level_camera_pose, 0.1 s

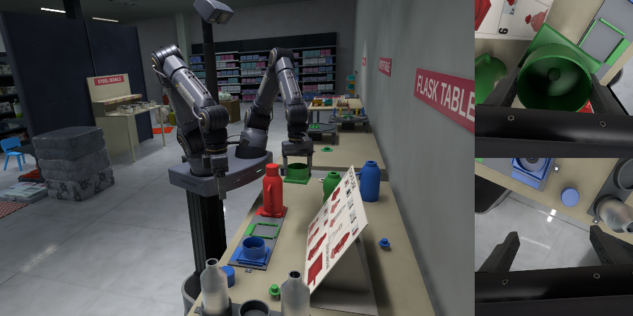R -78 382 896, 0 100 0, 20 0 -98, 90. L 207 431 1142, 1 100 1, -100 1 -9, 80. Base. Camera 690, -2 30 95, 100 6 0
R481596474500600500520500402090 L552608535501600501400501491080 B500500500

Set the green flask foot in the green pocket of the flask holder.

L540614535500600500401500487074
